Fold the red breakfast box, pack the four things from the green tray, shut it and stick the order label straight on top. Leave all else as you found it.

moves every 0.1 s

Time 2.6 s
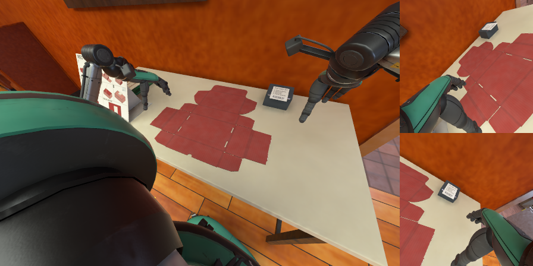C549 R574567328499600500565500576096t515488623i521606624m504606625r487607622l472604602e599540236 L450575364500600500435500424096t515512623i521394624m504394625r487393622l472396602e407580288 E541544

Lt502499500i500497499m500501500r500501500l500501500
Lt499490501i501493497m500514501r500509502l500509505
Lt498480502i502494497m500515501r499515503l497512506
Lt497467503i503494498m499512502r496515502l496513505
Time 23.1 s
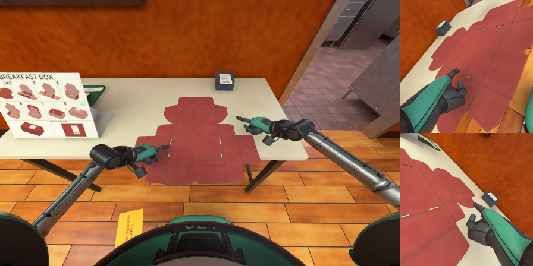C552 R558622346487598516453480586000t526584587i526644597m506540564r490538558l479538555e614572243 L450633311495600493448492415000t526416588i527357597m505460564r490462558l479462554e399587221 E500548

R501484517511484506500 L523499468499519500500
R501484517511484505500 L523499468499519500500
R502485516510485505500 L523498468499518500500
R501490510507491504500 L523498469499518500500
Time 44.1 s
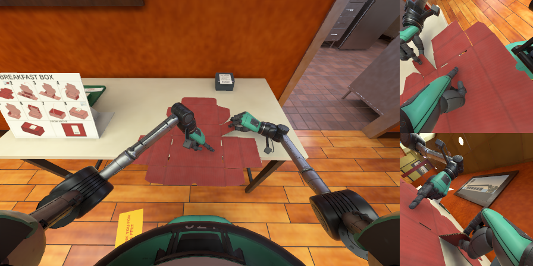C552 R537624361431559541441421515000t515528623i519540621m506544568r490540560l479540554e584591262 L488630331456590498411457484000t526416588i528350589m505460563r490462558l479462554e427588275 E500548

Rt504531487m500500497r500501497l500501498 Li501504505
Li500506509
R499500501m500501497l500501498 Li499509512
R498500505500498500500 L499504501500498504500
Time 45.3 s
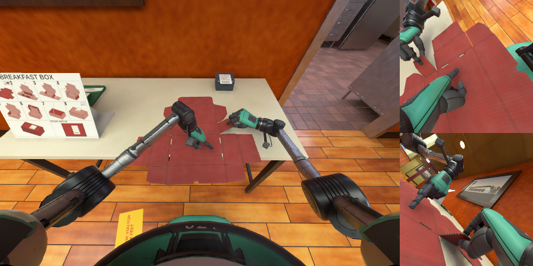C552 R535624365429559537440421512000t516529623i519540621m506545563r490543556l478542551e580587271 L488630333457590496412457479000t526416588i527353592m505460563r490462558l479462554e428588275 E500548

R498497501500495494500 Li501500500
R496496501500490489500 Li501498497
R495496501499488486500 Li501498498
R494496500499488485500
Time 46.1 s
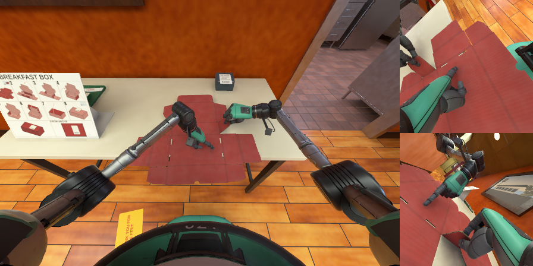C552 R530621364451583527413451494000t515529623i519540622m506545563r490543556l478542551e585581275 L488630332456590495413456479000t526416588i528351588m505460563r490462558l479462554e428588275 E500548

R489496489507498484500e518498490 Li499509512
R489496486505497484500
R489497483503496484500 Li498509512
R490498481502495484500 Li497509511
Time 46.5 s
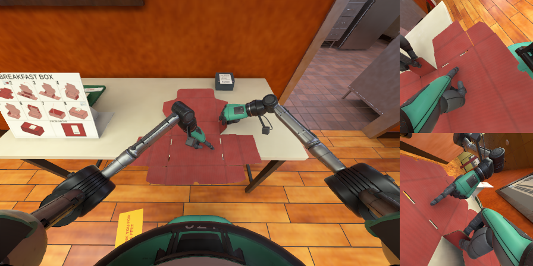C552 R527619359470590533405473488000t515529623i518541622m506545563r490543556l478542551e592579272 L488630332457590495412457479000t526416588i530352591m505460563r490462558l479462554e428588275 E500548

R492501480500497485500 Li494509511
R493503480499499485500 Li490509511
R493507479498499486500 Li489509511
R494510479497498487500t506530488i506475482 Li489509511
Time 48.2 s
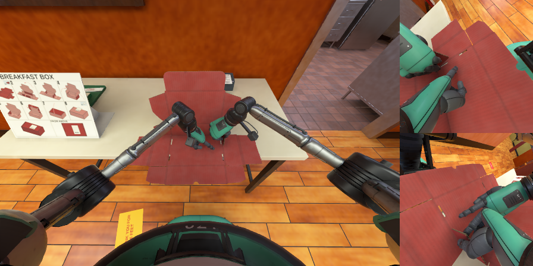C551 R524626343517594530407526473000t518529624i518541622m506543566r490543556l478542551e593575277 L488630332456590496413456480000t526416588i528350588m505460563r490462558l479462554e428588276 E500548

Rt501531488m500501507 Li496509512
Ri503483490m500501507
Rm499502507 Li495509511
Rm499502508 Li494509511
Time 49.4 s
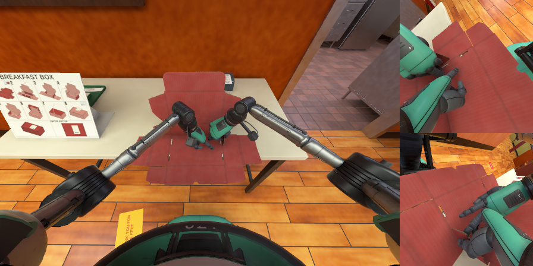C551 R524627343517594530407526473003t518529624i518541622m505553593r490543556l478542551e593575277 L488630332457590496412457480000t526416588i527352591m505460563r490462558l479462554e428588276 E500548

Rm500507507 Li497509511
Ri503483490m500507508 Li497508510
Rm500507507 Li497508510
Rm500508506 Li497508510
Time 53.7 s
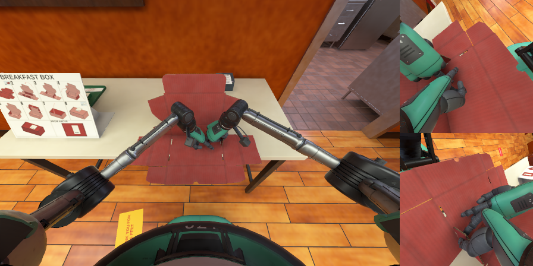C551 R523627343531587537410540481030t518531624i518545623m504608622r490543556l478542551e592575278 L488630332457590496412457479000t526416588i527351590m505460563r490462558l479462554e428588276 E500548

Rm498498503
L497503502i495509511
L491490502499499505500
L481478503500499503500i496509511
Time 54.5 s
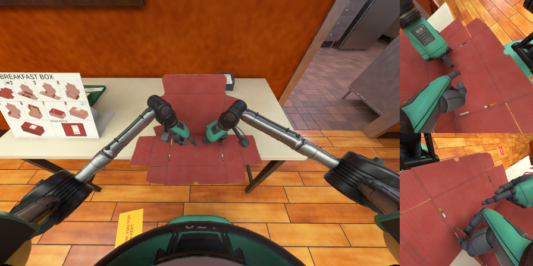C551 R523627342532587538411541482027t518531624i518544623m502603623r490543556l478542551e591575278 L469623333460592496411460478000t526416588i525360601m505460563r490462558l479462554e414586270 E500548

L445498503501500494500
L445498503501500494500i501498498e469492476
L445499504501500494500
L446500504501500494500
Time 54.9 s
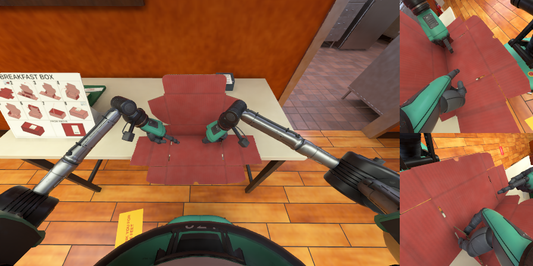C551 R523627342532587538411541482027t518531624i518545623m502603623r490543556l478542551e591575278 L446622334469595498407470478000t526416588i527356597m505460563r490462558l479462554e400582260 E500548

L446502507500498495500i500499499
L447505511498495495500i500498498
L447507513498494496500
L449507515498494496500
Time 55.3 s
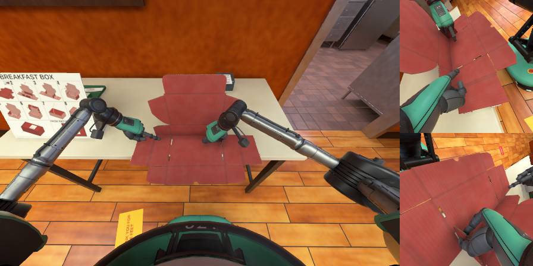C551 R523627342532587538411541482027t518531624i518544623m502603623r490543556l478542551e591575278 L424624337477597496407476473000t526416588i527355596m505460563r490462558l479462554e393578256 E500548

L457508521499495497500i500498498
L468509531499497498500
L482511542
L494511547i500501502
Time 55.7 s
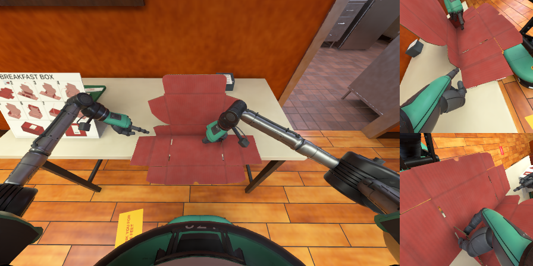C551 R523627342532587538411541482027t518531624i518545623m502603623r490543556l478542551e591575278 L410627349481598493407480469000t526416588i527354594m505460563r490462558l479462554e397575265 E500548

L512507531
L526502509
R505511499 L532500495501499501500i500498498
L530500490500498501500
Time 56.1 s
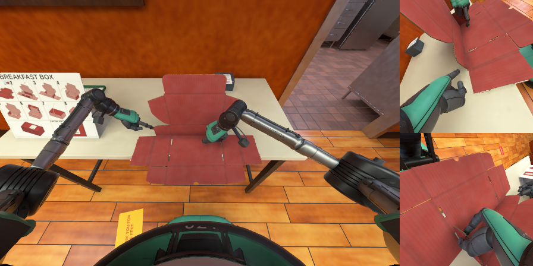C551 R523627342532587538411541482027t518531624i518545623m502603623r490543556l478542551e591575278 L418629355480598493408479468000t526416588i527356597m505460563r490462558l479462554e402576271 E500548

L520499480499494501500i500498497
L511498469499490502500i500501501
L510497463499487502500i500502503
L515497463498486502500i501503503
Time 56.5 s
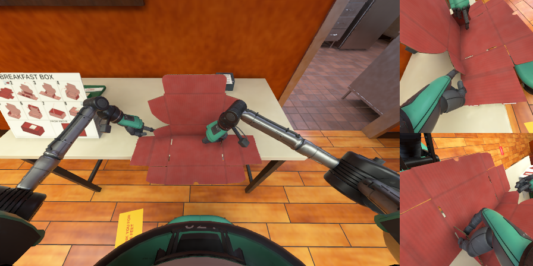C551 R523627342532587538411541482027t519531624i518545623m502603623r490543556l478542551e591575278 L424628343479597490413477457000t526416588i526355596m505460563r490462558l479462554e397579259 E500548

L520497466497485503500i501502502
L523497470497484503500i502499498
L527497473497484503500i503499498
L530497476497484502500i503498498
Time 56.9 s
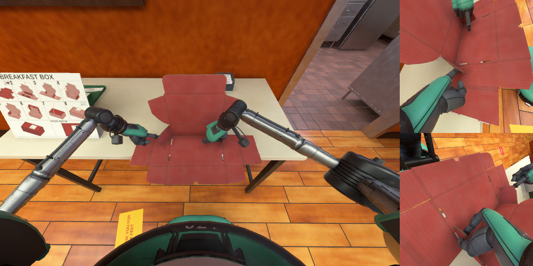C551 R523627342532587538411541482027t519531624i518544623m502603623r490543556l478542551e591575278 L433626330478596483426472439000t526416588i526356596m505460563r490462558l479462554e394581249 E500548

L534497482497484502500i503499498
L537497488496483502500i502499499
L540498495497482502500i501500500
L540499500498482501500i500501501
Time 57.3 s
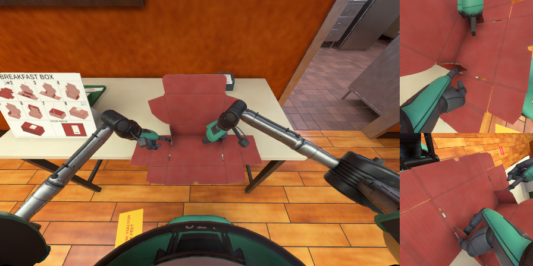C551 R523627342532587538411541482027t519531624i518545623m502603623r490543556l478542551e591575278 L448625324481595474444467424000t526416588i528356596m505460563r490462558l479462554e399586249 E500548

L538499508498483501500i498502502
L535500514498485500500i498501502
L526501521499491500500i497500500
L515501523i498498498
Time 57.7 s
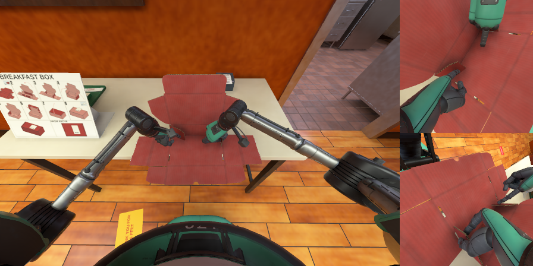C551 R523627342532587538411541482027t518531624i518545623m502603623r490543556l478542551e591575278 L462625328486594468461465415000t526416588i526358599m505460563r490462558l479462554e410591257 E500548

L506500517i500496495
L500500505i502496495
L491500487501502500500i503496495
L482500475501504500500i504496495
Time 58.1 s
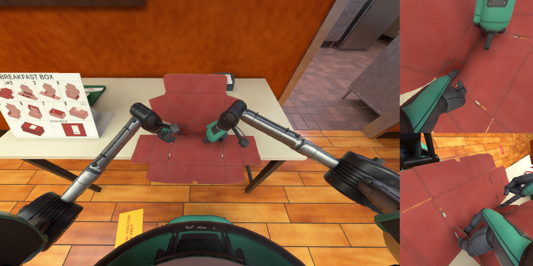C551 R523627342533587538411542482027t519531624i518544623m501602624r490543556l478542551e591575278 L462625330486594469461466415000t526416588i527356597m505460563r490462558l479462554e411590258 E500548

L474500478500509500500i504497495e476495474
L469500488500514500500i502497495
L466498498501516499500i499499498
L464497503501517499500
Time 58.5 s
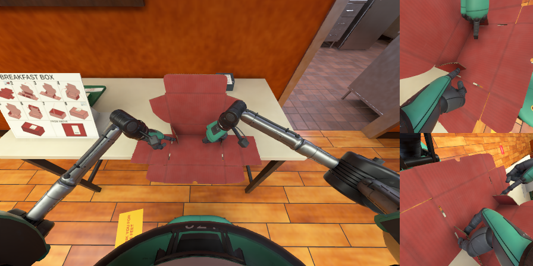C551 R523628342533587538411542482027t519531624i518544623m501602624r490543556l478542551e591575278 L450625324481594473446467422000t526416588i529355595m505460563r490462558l479462554e401587250 E500548

L463494508501517498500i498498498
L465493510502515498500
L477495507502509499500
Li500501501
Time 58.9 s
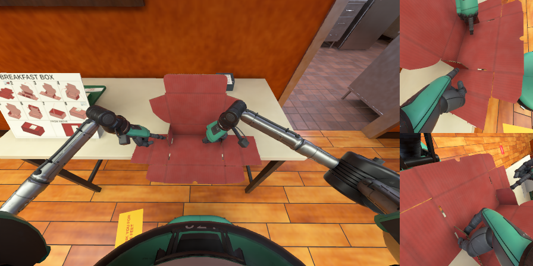C551 R523628342533587538411542482027t519531624i518544623m501602624r490543556l478542551e591575278 L437622326478596480431471434000t526416588i527353593m505460563r490462558l479462554e394581248 E500548

L499500502499501500500i500502503
hold
Li499502502
Li499500500
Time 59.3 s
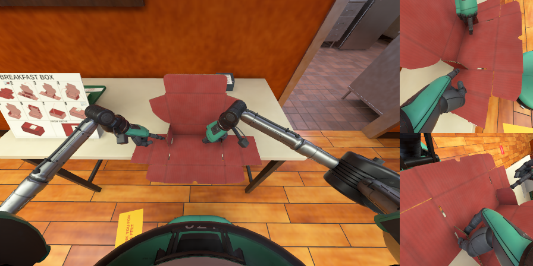C551 R523628342533587538411542482027t519531624i518544623m501602624r490543556l478542551e591575278 L436622327478595480430470435000t526416588i527356597m505460563r490462558l479462554e393581248 E500548

hold
L501501501i500501500
Li500501501
hold
hold
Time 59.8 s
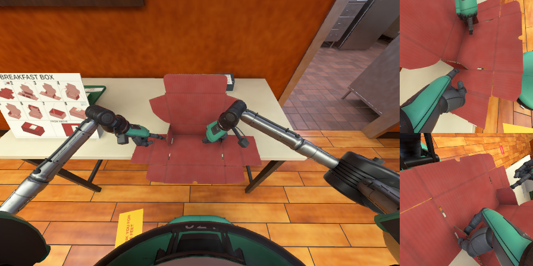C551 R523628342533587538411542482027t519531624i518544623m501602624r490543556l478542551e591575278 L436622327478595480430470435000t526416588i526356596m505460563r490462558l479462554e394581248 E500548

L507505484500498492500
L514509467501497484500
L517511457501496480500
R504511499499501495500 L517511458501496480500e500501445
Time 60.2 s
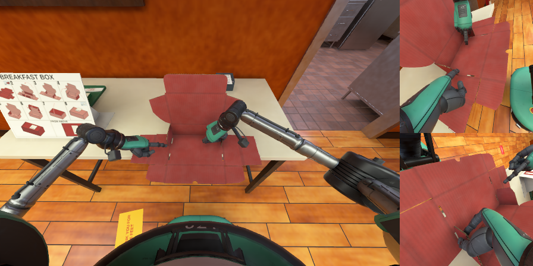C551 R523628342533587538411542482027t519531624i518544623m501602624r490543556l478542551e591575278 L443626313500598481428487431000t526416588i526356596m505460563r490462558l479462554e391581234 E500548

L517512458500496480500e506502444
L518513459500497479500
L518513459500497479500
L520513459499497480500
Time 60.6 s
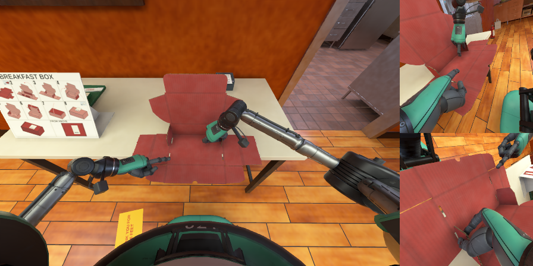C552 R523627342533586538411542482027t519531624i518544623m501602624r490543556l478542551e591575278 L451630296530594482431508428000t526416588i526356596m505460563r490462558l479462554e395581211 E500548

L526514460495498481500
L533516462492500482500
L536517463490501482500
L536518464490502482500
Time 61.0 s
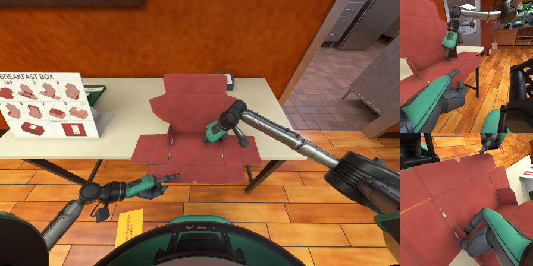C551 R523627342533586538411542482027t519531624i518544623m501602624r490543556l478542551e591575278 L466637279553581473435518426000t526416588i526356596m505460563r490462558l479462554e403581198 E500548

L531525471489502483500
L525534480489503483500
R504511499 L520542490489503483500
L517543497490503484500
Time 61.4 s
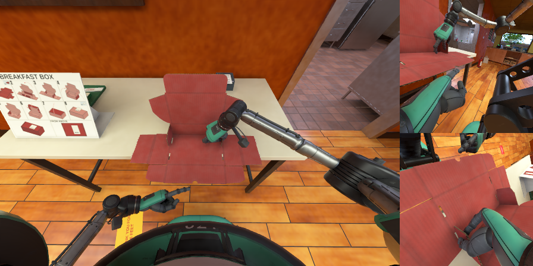C551 R523627342533586538411542482027t519531624i518544623m501602624r490543556l478542551e591575278 L477651270569560460437523426000t526416588i526356596m505460563r490462558l479462554e412588200 E500548

L519528505493500490500
L523510512497496497500
L525501515500494501500
L525499514500494501500
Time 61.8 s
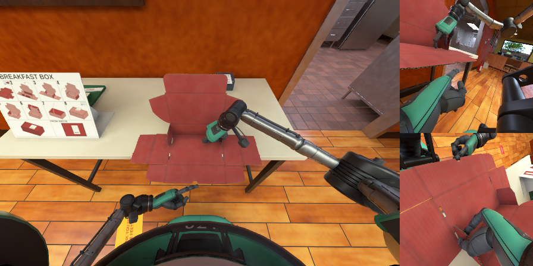C551 R523627342533586538411542482027t519531624i518544623m501602624r490543556l478542551e591575278 L486655274574554461442523422000t526416588i526356596m505460563r490462558l479462554e419595206 E500548

L525499515500494500500
L524498514500495500500
L517493511500496500500
L510487506500497501500
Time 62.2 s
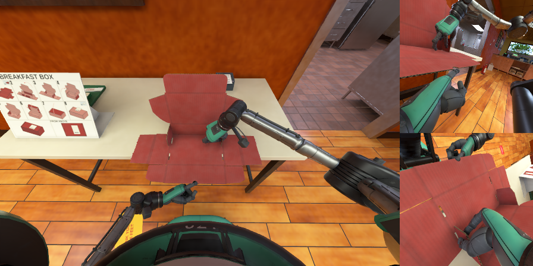C552 R523627342533586538411542482027t519531624i518544623m501602624r490543556l478542551e591575278 L495653279577554466447523418000t526416588i526356596m505460563r490462558l479462554e424597207 E500548

L505481503
L502477502
L501472504499499502500i501501501
L500470507498498506500i503500500
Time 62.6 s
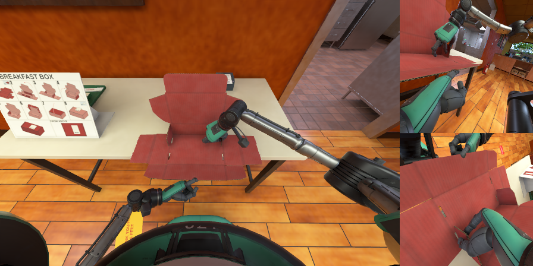C552 R523627342533587538411541482027t519531624i518544623m501601623r490543556l478542551e591575278 L496644280576556466448520417000t526416588i524358598m505460563r490462558l479462554e422595204 E500548

L499470513501499510500i506499498e487495500
L498472518505501513500i509497495
L496477524507502515500i510497495
L495481527507502516500i509495493
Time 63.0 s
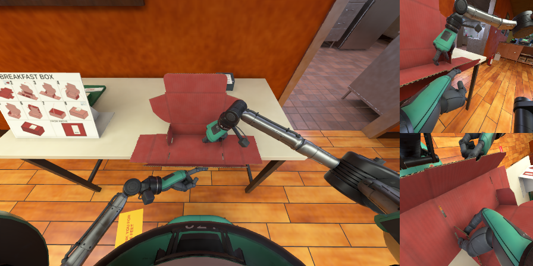C551 R523627342532587538411541482027t519531624i518544623m501601623r490543556l478542551e591575278 L494634287563571469444514418000t526416588i531360600m505460563r490462558l479462554e416594207 E500548

L495485529507503516500i505492490
L495488530506504517500i498490489
L495492530504504518500i491490488
L494494529502504518500i491492489
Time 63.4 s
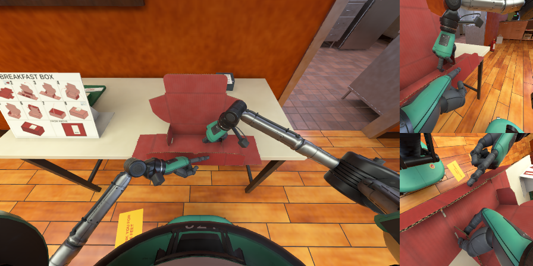C551 R523627342533586538411542482027t519531624i518544623m501602623r490543556l478542551e591575278 L491630298542586471437505423000t526416588i532354594m505460563r490462558l479462554e414596220 E500548

L494496527501504518500i490496494
L494498525500505519500i490496494
L495501524499506519500i490496494
L495503522499506517500i490496494
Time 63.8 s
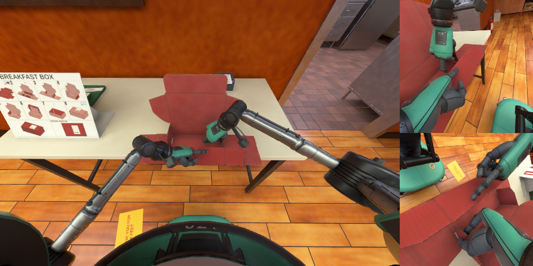C551 R523627343533586538411542483027t519531624i518544623m500601624r490543556l478542551e591575278 L489629307517594469430489429000t526416588i527352592m505460563r490462558l479462554e415598237 E500548

L496503516499503511500i492497494
Li492497495
Li491499498
Li489504504
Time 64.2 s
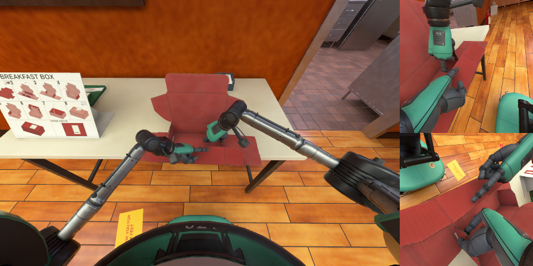C551 R523627343534586538411542483026t519531624i518544623m500600624r490543556l478542551e591575278 L488629309511595470429487431000t526416588i528352591m505460563r490462558l479462554e415597242 E500548

Li489505506
L498506505497498503500i489507508
Li489510510
Li489510510
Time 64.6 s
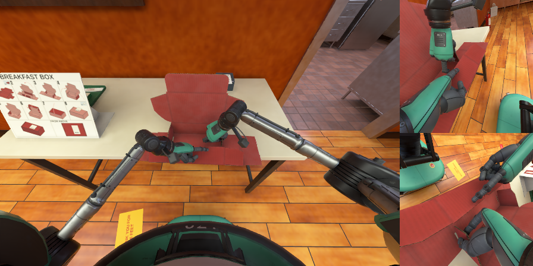C551 R523627343534586538411542483026t519531624i518544623m500600624r490543556l478542551e591575278 L488628310512595472429489431000t526416588i528355595m505460563r490462558l479462554e415597242 E500548

Li489510510
hold
L497508502i489510510
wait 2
Li489509509
Li489508508
Li489507507
Li490505505
Li490503503
Li490502501
Li490501500
Li490500499
Li490503503
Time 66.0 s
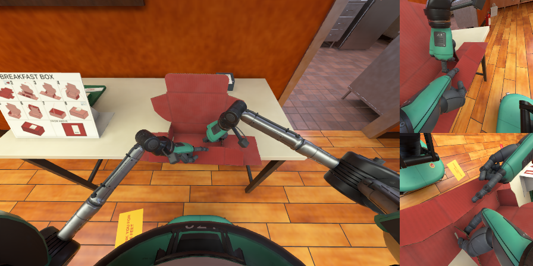C551 R523627343534586538411542483026t519531624i518544623m500600624r490543556l478542551e591575278 L488629310512595471429488431000t526416588i528354593m505460563r490462558l479462554e415597242 E500548

Li489506506
Li489509509
Li489510510
hold
Li489508509
Li489507508
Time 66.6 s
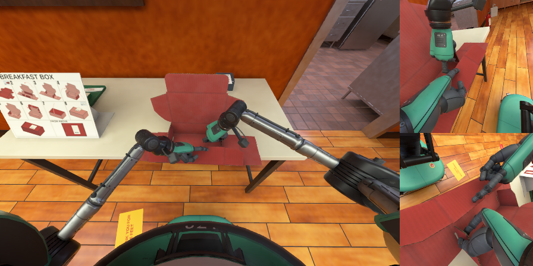C551 R523627343534586538411542483026t519531624i518544623m500600624r490543556l478542551e591575278 L488628310513595472429489431000t526416588i527356596m505460563r490462558l479462554e415597242 E500548

Li489508508
Li489507507
Li490504504
Li490503503
Li490502501
Li490501500
Li490500500
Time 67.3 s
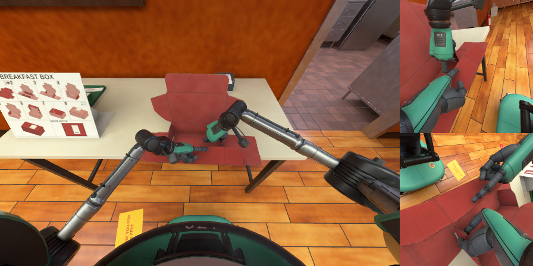C551 R523627343534586538411542483026t519531624i518544623m500600624r490543556l478542551e591575278 L488629310512595471429488431000t526416588i528354594m505460563r490462558l479462554e415597242 E500548

Li490504503
Li489505506
Li489505505
Li489508509
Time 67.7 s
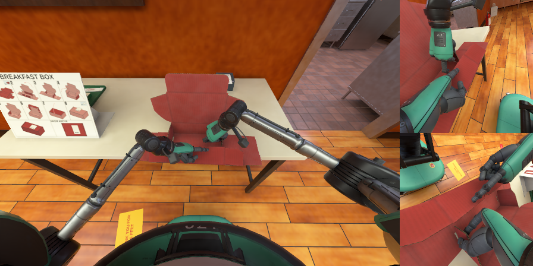C551 R523627343534586538411542483026t519531624i518544623m500600624r490543556l478542551e591575278 L488629310512595471429488431000t526416588i527354594m505460563r490462558l479462554e415597242 E500548

Li490505506
Li490506506
Li490503503
Li490500499
hold
L498507501496498503500
L499505495496495497500i490502502e503502487
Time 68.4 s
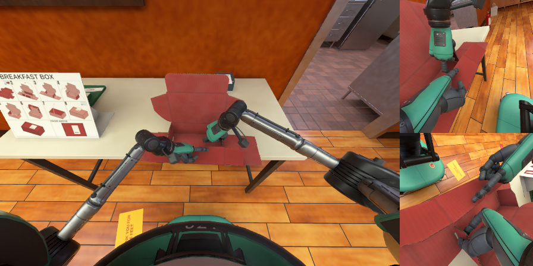C551 R523627343534586538411542483026t519531624i518544623m500600624r490543556l478542551e591575278 L488629310512595471429488431000t526416588i527353593m505460563r490462558l479462554e415597242 E500548

L501504488496492490500i490504504
L502504483497492486500i491506506
L502505481498492484500i497507507
L503506480498493483500i504507508
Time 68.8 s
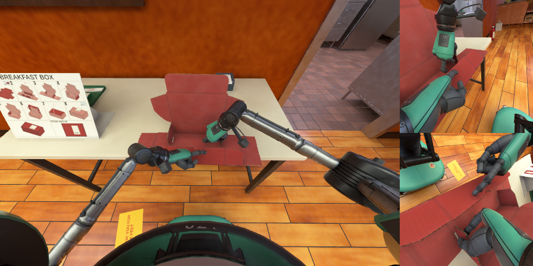C551 R523628343534586538411542483026t519531624i518544623m500600624r490543556l478542551e591575278 L490629303533590472434501425000t526416588i520358598m505460563r490462558l479462554e414597228 E500548

L503507481498494484500i510504505
L503506484498496488500i510500501
L502505488498498492500i511495495
L501504490498498493500i508491489
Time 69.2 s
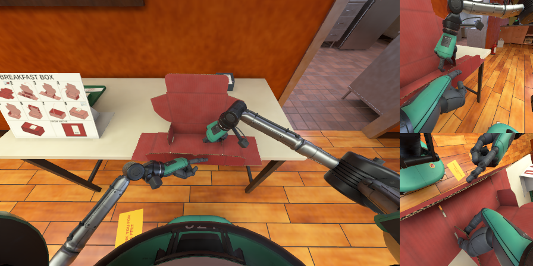C551 R523628343534586538411542483026t519531624i518544623m500600624r490543556l478542551e591575278 L492631296550582473440511421000t526416588i531360601m505460563r490462558l479462554e414595216 E500548

L501504490498498494500i501493492
L502504490498499494500i492496495
L502504491498499495500i490497496
L501503494498499497500i494501501
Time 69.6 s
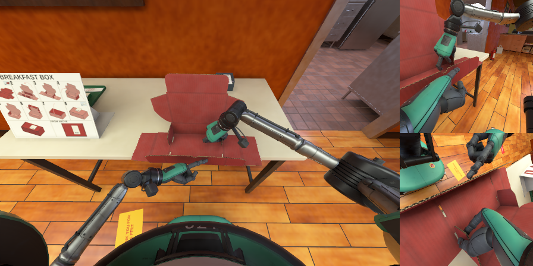C551 R523628343534586538411542483026t519531624i518544623m500600624r490543556l478542551e591575278 L493632291558577472442514420000t526416588i528354593m505460563r490462558l479462554e414594211 E500548

Li498502503
hold
Li500502503
hold
